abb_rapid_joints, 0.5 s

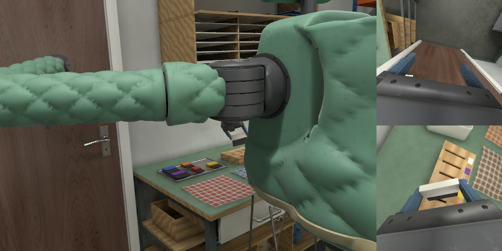R joints 87 51 -105 91 57 -94 -83, 849 -486 930, 7 -60 -80, -81 -50 31, 89. L joints 92 66 -83 102 92 -98 36, 755 467 1159, 0 0 -100, 0 100 0, 110. Torso joints 736. Base. Camera -430 707 1346, 82 -54 -19, -56 -83 -6
T_ROB_R: MoveAbsJ [87.0,51.0,-105.4,90.7,57.0,-94.0,-82.9], vmax, fine, tool0;
T_ROB_R: g_MoveTo 89.0;
T_ROB_L: MoveAbsJ [91.9,66.4,-82.8,101.8,92.4,-98.2,35.6], vmax, fine, tool0;
T_ROB_L: g_MoveTo 110.0;
Set_torso [736.0];
Set_base [0.0,0.0,0.0];

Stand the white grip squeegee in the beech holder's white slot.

T_ROB_R: MoveAbsJ [87.2,53.2,-109.6,89.9,46.2,-97.2,-68.2], vmax, fine, tool0;
T_ROB_R: g_MoveTo 79.1;
T_ROB_L: MoveAbsJ [92.7,66.4,-83.6,101.8,92.6,-98.1,35.6], vmax, fine, tool0;
Set_torso [734.2];
Set_base [0.1,0.1,0.0];
